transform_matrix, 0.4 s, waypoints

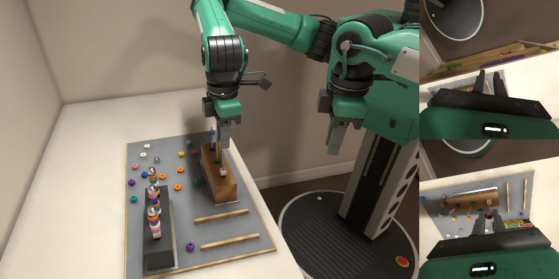R 586 -93 191, 1 1 -100, 31 95 1, 19. L 454 104 240, 1 -1 -100, 71 71 0, 20. Camera 906 372 587, -42 -70 -57, -84 54 -3
right matrix: -0.950 0.314 0.005 0.586 0.314 0.950 0.007 -0.093 -0.003 0.008 -1.000 0.191; gripper: 0.019
left matrix: -0.706 0.708 0.009 0.454 0.708 0.706 -0.007 0.104 -0.011 0.001 -1.000 0.240; gripper: 0.020

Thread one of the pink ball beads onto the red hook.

right matrix: -0.950 0.313 0.003 0.587 0.313 0.950 0.005 -0.092 -0.002 0.005 -1.000 0.165; gripper: 0.015
left matrix: -0.706 0.708 0.010 0.454 0.708 0.706 -0.006 0.104 -0.011 0.003 -1.000 0.240
